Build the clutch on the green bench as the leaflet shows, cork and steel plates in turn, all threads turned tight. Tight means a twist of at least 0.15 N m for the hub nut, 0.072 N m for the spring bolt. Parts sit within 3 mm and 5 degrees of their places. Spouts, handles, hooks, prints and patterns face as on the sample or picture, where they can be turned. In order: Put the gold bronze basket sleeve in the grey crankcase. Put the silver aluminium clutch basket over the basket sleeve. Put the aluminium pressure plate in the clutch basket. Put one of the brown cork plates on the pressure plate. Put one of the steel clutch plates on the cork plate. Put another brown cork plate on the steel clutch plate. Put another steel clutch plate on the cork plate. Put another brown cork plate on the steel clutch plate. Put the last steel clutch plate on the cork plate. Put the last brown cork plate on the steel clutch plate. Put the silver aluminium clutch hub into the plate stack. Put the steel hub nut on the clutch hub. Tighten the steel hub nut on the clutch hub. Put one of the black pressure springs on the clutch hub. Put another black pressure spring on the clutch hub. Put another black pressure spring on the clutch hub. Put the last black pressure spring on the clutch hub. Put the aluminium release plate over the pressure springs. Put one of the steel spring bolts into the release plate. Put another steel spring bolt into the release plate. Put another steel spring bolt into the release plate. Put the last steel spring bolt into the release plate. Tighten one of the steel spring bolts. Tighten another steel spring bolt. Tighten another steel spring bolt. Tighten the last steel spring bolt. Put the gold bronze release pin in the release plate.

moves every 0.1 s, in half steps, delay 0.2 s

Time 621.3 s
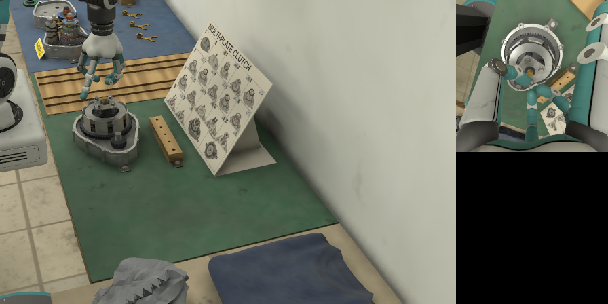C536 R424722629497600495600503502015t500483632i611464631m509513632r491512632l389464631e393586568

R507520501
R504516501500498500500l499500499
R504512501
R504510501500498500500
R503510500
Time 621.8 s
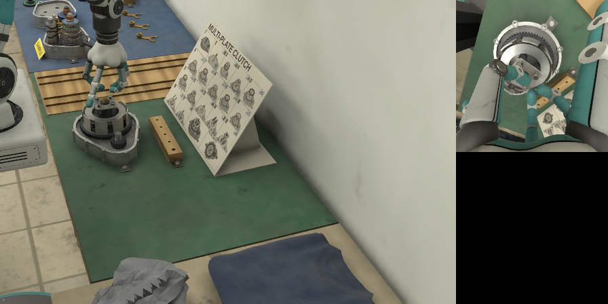C536 R426728630497600494600504505016t500484632i612464630m509513632r490513633l387463629e396590574

R501508501
R500504500l498499498
hold
hold
Rl499500499
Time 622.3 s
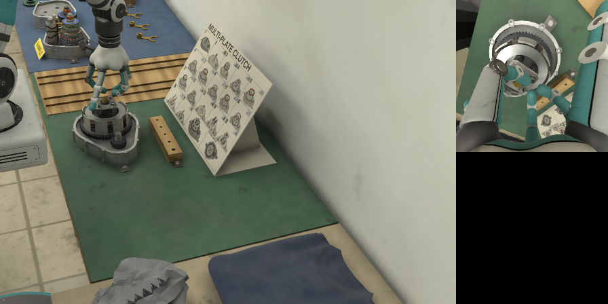C536 R427731631497600494600504506016t500484632i612464630m509513632r490513633l389464631e398591576

R500506497500498500500
R500512497
R500516497499498499500
R499514496
R497510497l498499498
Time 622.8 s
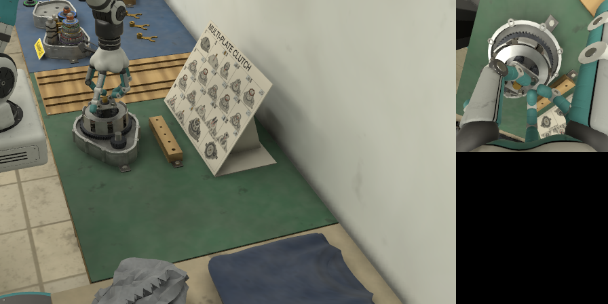C536 R427733631497600493600504507016t500484632i612464630m509513632r490513633l389464631e398592577

hold
R500500497
R500500497l499500499
hold
Rt500499501
Rt500501501i501500499m499498500r501499500
Rt500504500m498496500r503496500
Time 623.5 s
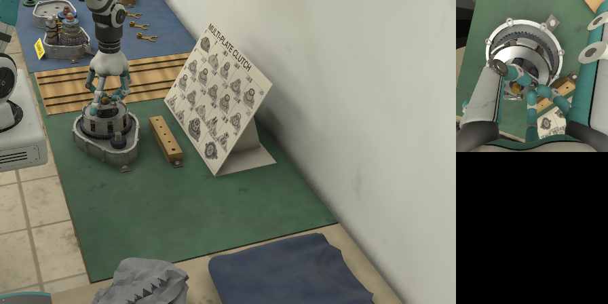C536 R427735631497600493600503507016t500484632i612464630m509513632r490513633l387463629e399593579

Rt500505500
Rt500505500m497496500r503496500
Rt500499500i502499498m497496500r503496500
Rt500501499m499499499r501499499
Rt500508494i501500499m496494494r504495494l501500500
Rt500515488i497501502m492490489r508490489l503501502
Rt500519484i494502505m489486485r510486485l505502505
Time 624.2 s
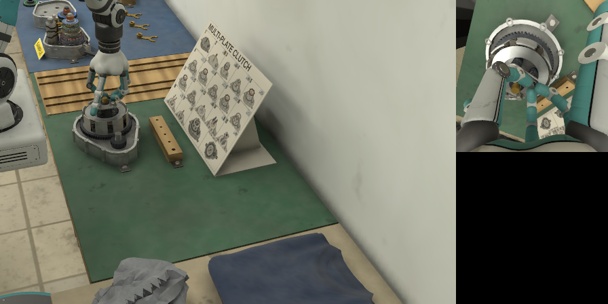C536 R427735631497600493600503507008t500487633i611464631m507509634r493509634l389464631e399593579

R503500497t500517485i493502506m490487486r510487486l505502504
R506500497500502500500t500513489i495501504m492489490r508490490l505501504
R507500499500514500500t500515487i497501502m491488488r509489488
R507500501501528499500t500516486m490487487r509487487l505501504
R508500503500536497500t500518484i498501501m489486485r510486486l503501502
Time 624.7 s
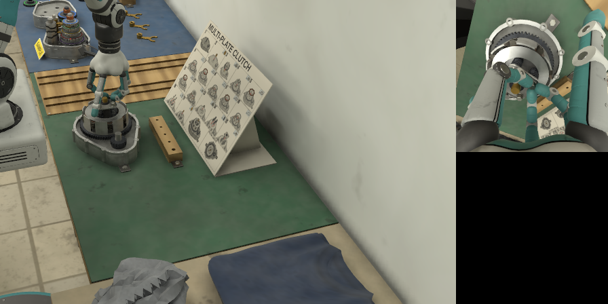C536 R427735631497600493600503507008t500488633i603467638m508510633r493509633l396467637e399593579

R510500504500538497500i497501502m488486485
R513500504500536497500i496501503
R513500504500534497500i495501503m487488485
R513500504500522497500i498500501r508488487
Rt500519482i501500499
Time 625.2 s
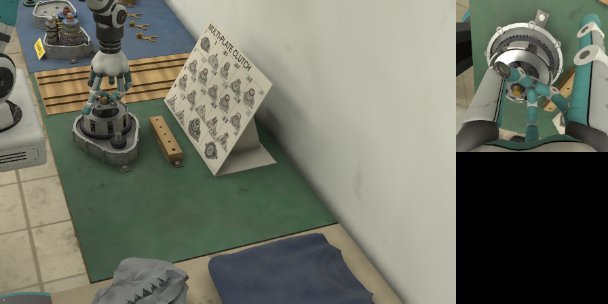C536 R427735631497600493597502477007t500487633i599468641m509508633r495508632l403468642e399593579

Rt500519483i500500499m488488486r509487486
Ri499501501
Rt500515488m491491490r507490490l498499498
R508500503t500505496i501500500m497497497r503496497l499500499
R503500500t500499500m500501500r500501500l499500500
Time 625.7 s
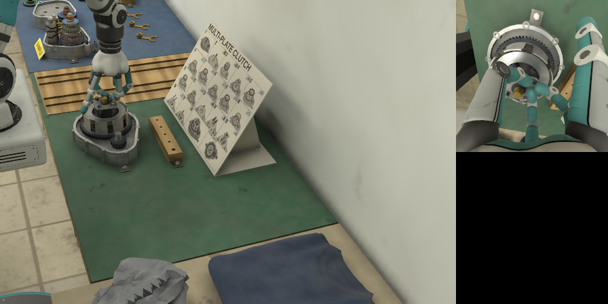C536 R427735631497600493595501468006t500487633i596469642m509508633r495508632l404468642e399593579

R500498500
R497498497t500499500m501502500r499501500
Rt500499500r499501500
Rt500497500i502499498m502503500r498503500l497499498
Rt500496500m502503500r497504500l498499499
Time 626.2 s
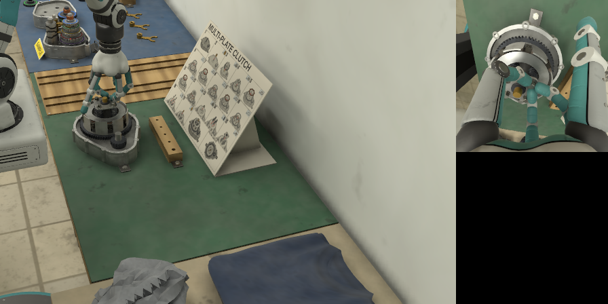C536 R427735631497600493595501468009t500486633i596469642m509509633r494509633l404469642e399593579

Rr497504500
R497494497t500499500r498502500
R499488499
R499484499t500501500i504499498l496499497
R499482499i509497494m499501500l494498496
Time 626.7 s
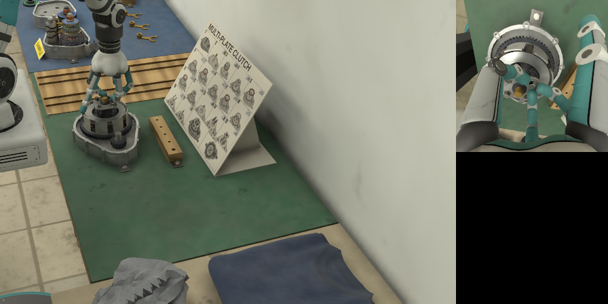C536 R427735631497600493595501468017t500482633i598468640m511512633r491513632l402468641e399593579

R500482497t500501500i510497492l489497492
R500484497i509497493m499501500l491497493
Ri506498494m499501500l494498495
Ri507498494l496499497
Ri504499497l496499497
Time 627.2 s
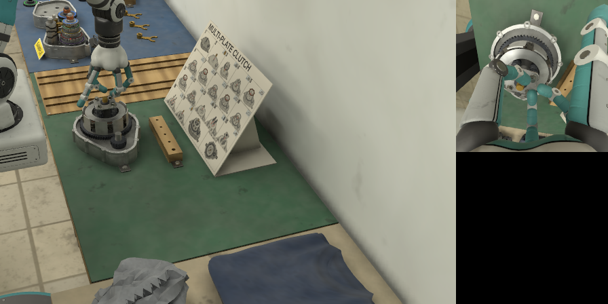C536 R427731631497600493595501468017t500483633i607465634m510513633r491513632l395466636e397591576

hold
R497498497500498500500i502499497l496499496
R494496497503482500500i502499498l495498495
R492494494503464500500
R490494493503448500500l497499497
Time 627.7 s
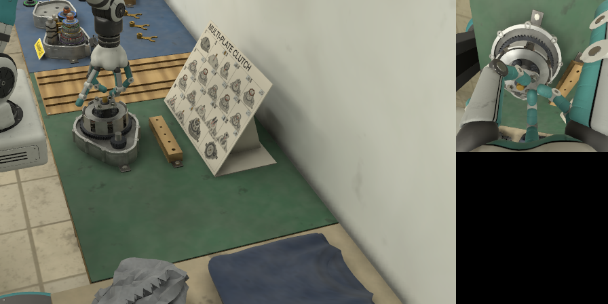C536 R427731631497600493595501470017t500483633i611464631m510513633r491513632l391465633e397591576

R489496494501440501500
R489500494501438501500
R489500494501438499500
R490500493501436499500
R490498493500436500500
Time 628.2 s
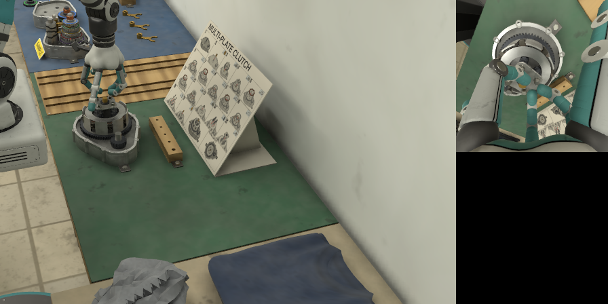C536 R424730630500600494598501520017t500483633i613463629m510513633r491513632l387463629e395590575

R492498494500438500500
R490498496500438500500
R489500494500438500500
R489500494500436500500
R490500493499436499500
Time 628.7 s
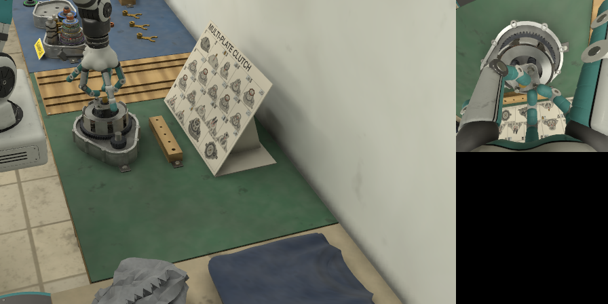C536 R422730629503600495570501572017t500483633i613463629m510513633r491513632l387463629e393589573

R490500493497438500500
R487500493497438500500
R487500493499442499500
R492498494499464499500
hold
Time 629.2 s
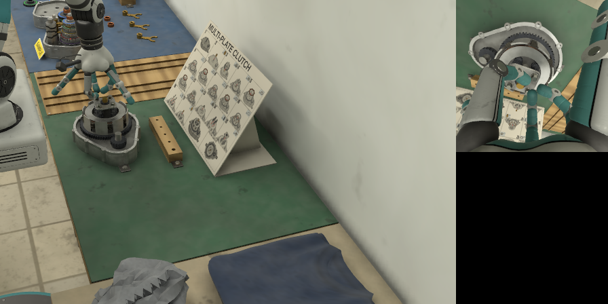C536 R419731628506600496518502598017t500483633i613463629m510513633r491513632l387463629e391588572

R499498499500498500500
hold
R500500497
R500508500501502501500
R500514500
R500516500
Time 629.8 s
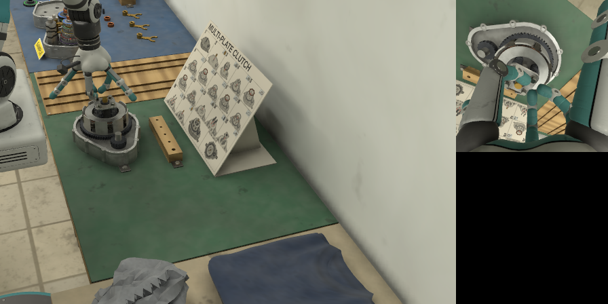C536 R418731628507600497507503600017t500483633i613463629m510513633r491513632l387463629e391588572

R500514500500502500500
R499510499
R499506499
hold
hold
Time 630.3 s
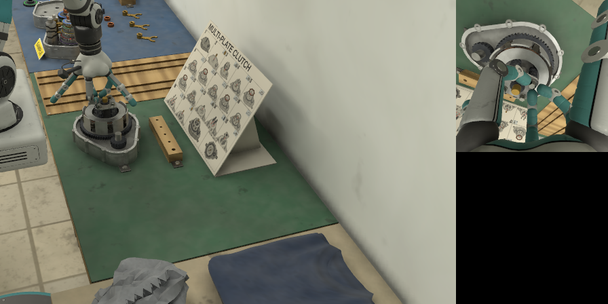C536 R418735628506600497509503600017t500483633i613463629m510513633r491513632l387463629e392589575

Rt500502500m499499500r501499500
Rt500505500m497496500r503496500
Rt500505500
Rt500505500m500499500r503496500
Rt500499500m500500499r503496500
R500500497t500501499m499498498r500499500
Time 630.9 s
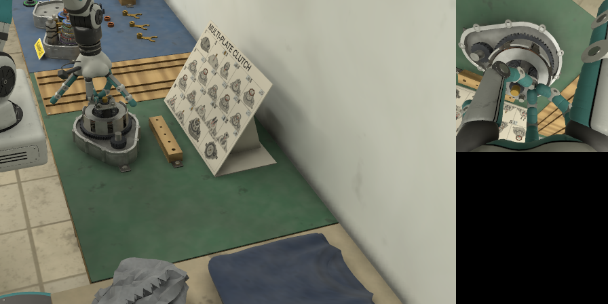C536 R418735628506600497509503600011t500487633i613463629m509512634r493510633l387463629e392590576

Rt500508494i498501501m494492494r503495495l502501502
Rt500514489i495501504m491488490r506491490l505501504
Rt500516487i494502505m490486488r508489489l506502505
R499500501t500517486i494502505m490485487r508488488l506502505
R499500504t500518483i494502505m489484485r509487486l506502505
R497500506501508499500t500519483i494502505r510487486l506502505
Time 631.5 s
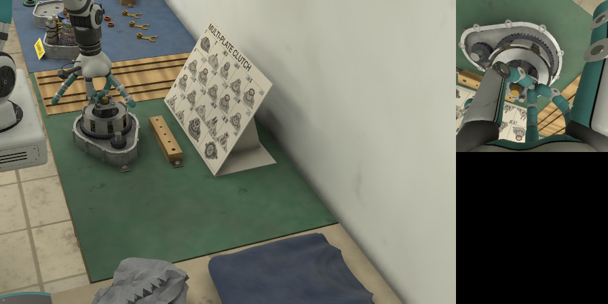C536 R418735628506600497509503600010t500487633i609464632m509512634r494509632l391465632e392589576

R496500507501518499500i494502504l506502504
R496500507503524500500i494502504l506502504
R496500510504524499500i494502504m488484485l506502504
R494500511504524499500i493502504l507502504
R494502511503522497500i493502504l507502504
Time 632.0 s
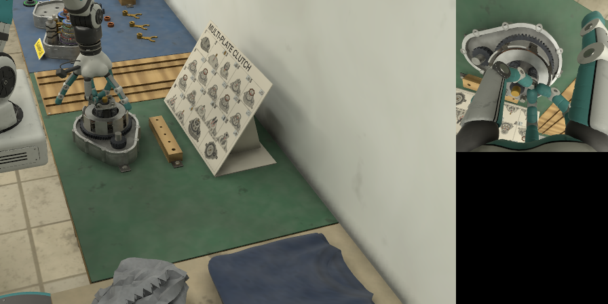C536 R418735629506600496519503598009t500487633i600467639m509512634r494509632l400467639e392590576

R494502511501514499500m488485484r510486485l507502504
Ri495502502l506502503
hold
hold
R497502506t500511492i501500500m493492493r505493493l499500500
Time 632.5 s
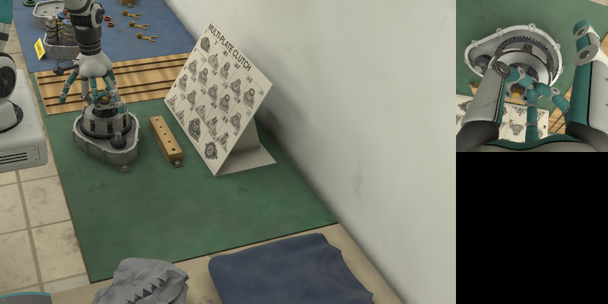C536 R418735629506600496533502595009t500487633i593470644m509510634r494509633l408470644e392590576

R499500501t500501500i502499499m500499500r500499500
R500500497t500499500m500501500r500501500
R501500496m501501500r499501500
Rt500498500m501502500
Rt500498500r499501500
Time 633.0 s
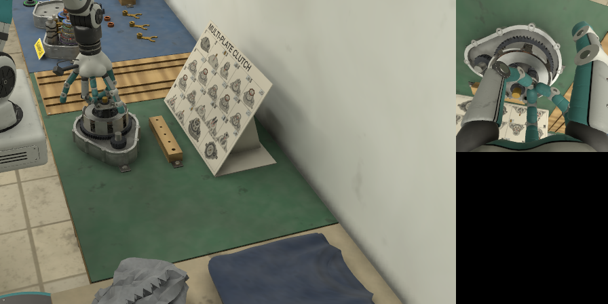C536 R418735629506600496533501595010t500486633i591470644m509511634r493510633l409471645e392590576

Rt500496501m502502500r498503500
Rt500495501
R499494496
R499490496r498502501
R500486497t500500499i503499499r498501500l497499498
R501484499t500502499i512496493m499500499r499501500l488496493
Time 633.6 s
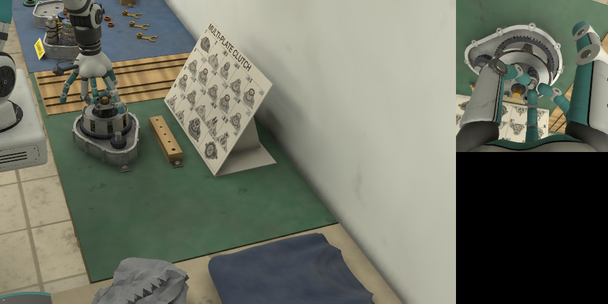C536 R418735628506600497533501594018t500481634i591470644m511513634r492512633l409471645e392589575

R501482499i515495490l487496492
R499484499t500502500i514495490m498500499l487496491
R499490499t500501500i510497492l489496491
Ri507498495l490497492
Ri505499496
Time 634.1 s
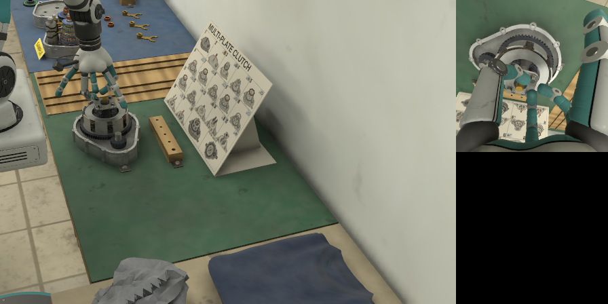C536 R418731628506600497533501594018t500483633i605466636m511513633r490513633l397467638e391588572

hold
R500498497500498500500
R504496499500484503500i502499498
R510494501499466504500i503499497
R514494503497452506500
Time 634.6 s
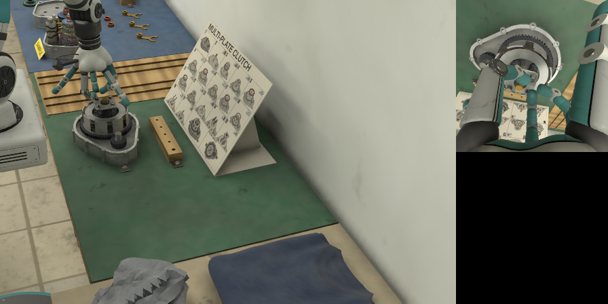C536 R418731628506600497532501595017t500483633i610464632m510513633r490514633l387464629e391588572

R514496503497444506500
R514498503497442506500
R513498501497440506500i503499497
R511500503497440506500
R511500503499440507500
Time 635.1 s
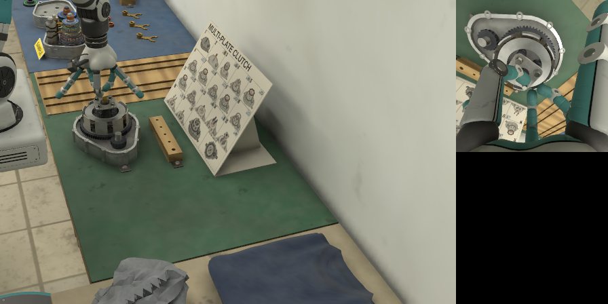C536 R422730630503600496490504599017t500483633i611464631m510513633r490514633l387464630e393589573

R513500501499442507500
R513500501499442507500
R514502503499442507500
R514504503500448506500
R510502501501468504500
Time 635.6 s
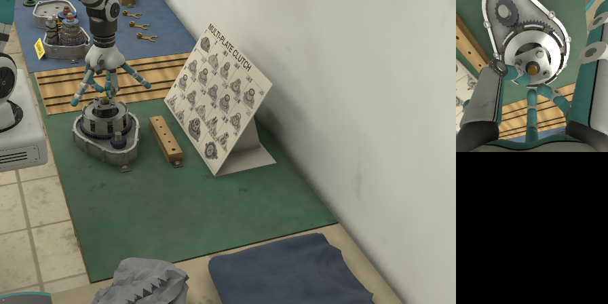C536 R425730631499600495443504582017t500483633i612464630m510513633r490514633l387464630e396590575

hold
hold
hold
R497504497
R497512497499502499500
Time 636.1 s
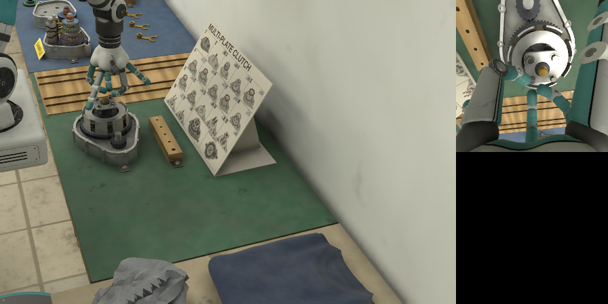C536 R427731632497600494421501561017t500483633i612464630m510513633r490514633l387464630e398591576

R497516497
R497514497
R500510497
hold
R500500497
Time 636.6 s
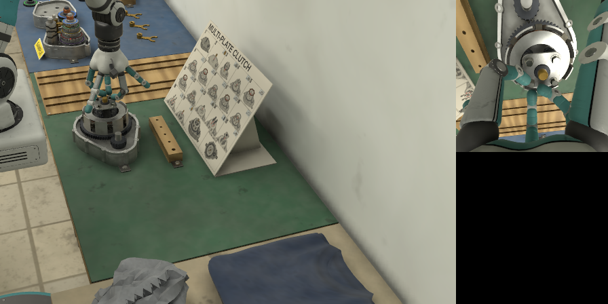C536 R427734631497600493422502562017t500483633i612464630m510513633r490514633l387464630e398593579

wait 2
Rt500504500i501500499m498497500r502497500
Rt500505500m497496500r503496500
Rt500505500m497496500r503496500
Rt500506500i502499498m497496500r500500499
R499500496t500501499m497495499
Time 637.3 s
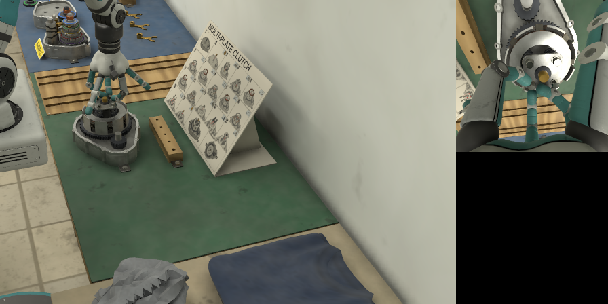C536 R427735631497600493422502562013t500486633i611464631m508512633r491513634l387464630e399593579

Rt500504496i502499498m498497497r504495496
Rt500511490i498500501m494491491r508488491l503501502
Rt500517485i495502504m491487486r512484486l506502505
R497500497t500519483i493503506m490486485r512483484l506502505
R493500499i494502505l506502505
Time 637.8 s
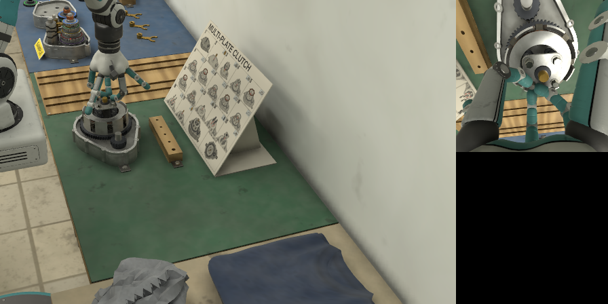C536 R427735631497600493422502562010t500488633i611464631m506509633r491512634l388464630e399593579

R490500499500504500500i497501503l506502505
R490500499500512500500t500519482i498500501l506502505
R489500497500518500500l506502504
R487500499500518500500i497501502m491488487l507502504
R486500497499518499500i496502503
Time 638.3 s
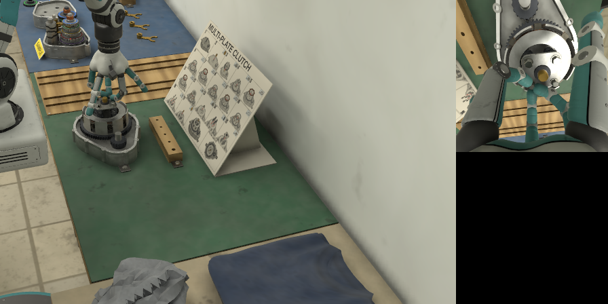C536 R427735632497600494424502565009t500487634i601467639m506508632r491512634l397467638e398593579

R486500497499518499500i496502503m491488486l506502503
R486500497500514500500i498501501r511484484l506502503
Rl506502503
R487500496
Ri498500501l503501501
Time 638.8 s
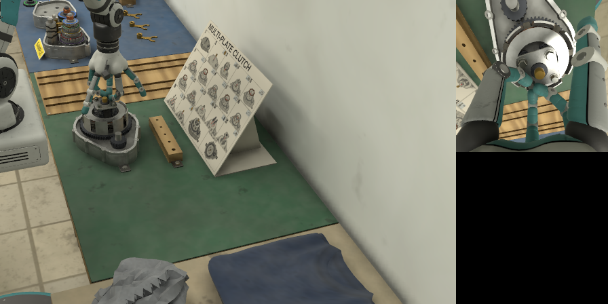C536 R426735632498600494435504576008t500487634i596469642m506507632r493512634l406470643e398593579

hold
R490500496t500511492i498500501m495494494r505491493l501500500
R494500494t500499500i501500499m500499500r500499500l498499500
R500500494m500501500r500501500
R504500493t500499500i502500499m501501500r500501500l499500500
Rt500499500r499502500
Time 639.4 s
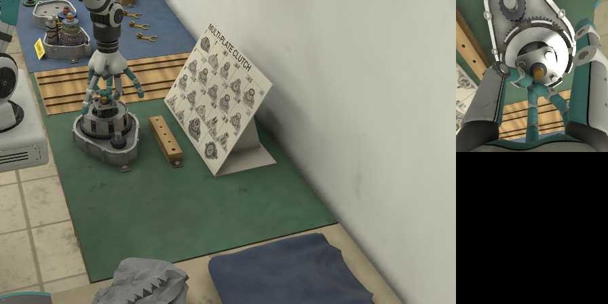C536 R426735632498600494435503576009t500486634i594469643m506507632r493512634l410471645e398593579

R503500494500502500500t500498500m501501499
Rt500495500m502502499r498502499
Rm502502499
R500496497t500495501r499501500
R500492497m501501499
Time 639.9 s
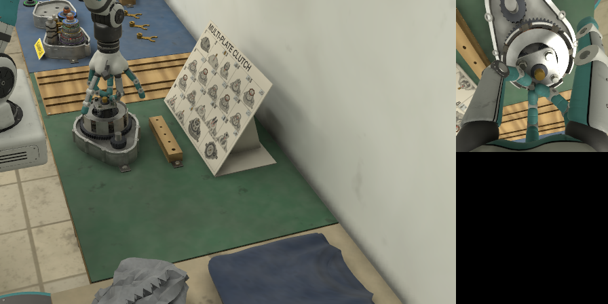C536 R426735631498600493436504576013t500485633i597469642m508510633r492514634l410471645e398593579

R500486497m500500499
R499482499t500501500m500499500
R499482499t500503499i507498496m500501501l491497495
R499484499i511496492r500499499l487496492
R499488499t500502499i512496491m500502501r500498499l482494488
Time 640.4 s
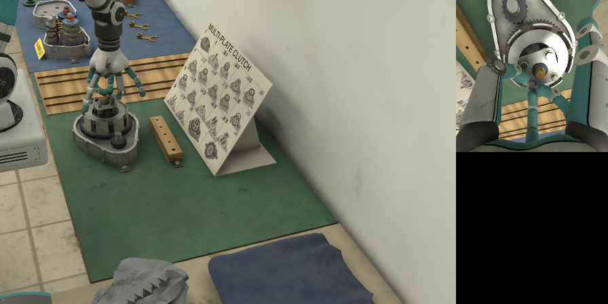C536 R427733631498600493436504577019t500480634i596469642m509511631r491515634l410471645e398592578

R500492497i508497493
R500496497i507497494l490496492
Rt500501500i504499497
Ri504499496l497499497
R499494499t500497500i503499497m502503500r498503500
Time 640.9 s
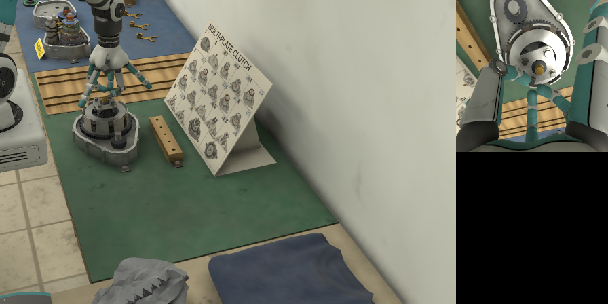C536 R427731631498600493436504577017t500483633i608465634m509513632r491514633l392465633e397591576

R499488499t500493500m505506500r496505500l499500499
R499480499t500490500m506508500r494508500l499500499
R499476499t500489500i504499496m507510500r493509500
R497470497t500489502i503499497m507510503r492510502
R493464493t500489506m507510507r492510506
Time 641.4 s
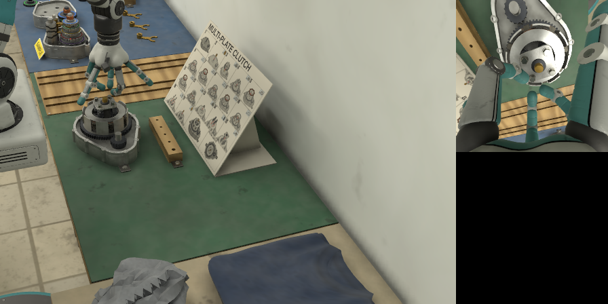C536 R427729631498600493436504577028t500477633i610464631m513518632r488518633l388464630e396590575

R489458489503500500500t500489509i503499497m506508509r493510510
R484458484t500489511m505506509r493509511
R482456484503500500500t500489508m507509508r494509508
R482456484501500499500t500489504m508510505r494509504
R482456484501500499500t500489501m508511503r493509502
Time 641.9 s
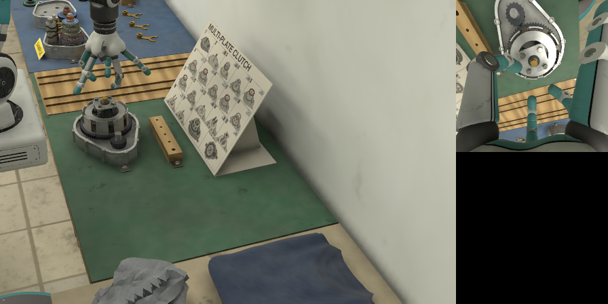C536 R425719630498600495436503577063t500460642i611464631m523531641r476533642l388464629e392586568

R480458483503500500500t500489500m508511501r493510501
R480458483504500499500t500488500m507510500r493510500
R482456484t500488500m507510500r493510500
R482456484501500499500t500488500m507510500r493510500
R483458483501500499500t500489500m507510500r493510500
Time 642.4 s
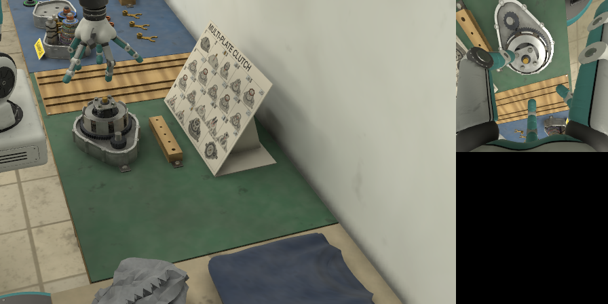C536 R420709627499600497436501577094t500445646i612464630m533544647r468545647l388464629e386582556

R484462484503500500500t500489500m507510500r493510500
R486468486t500488500m507510500r493510500
R490474490501500499500t500488500m507510500r493510500
R492480492t500489500m507509499r493509499
R494486494t500491500m507509499r493509499
